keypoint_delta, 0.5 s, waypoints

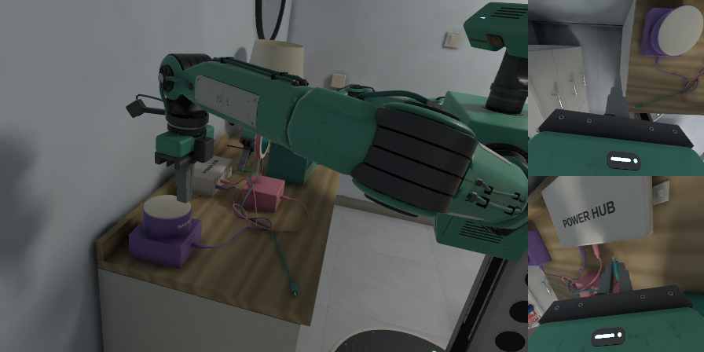R -13 526 1200, -22 88 -42, 22 47 86, 11. L -104 337 623, 0 100 -1, 38 1 93, 0. Base. Camera 588, 5 41 91, 99 -12 0

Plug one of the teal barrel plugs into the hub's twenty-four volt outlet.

R496527489502504510498494492 L500500500 B500500500
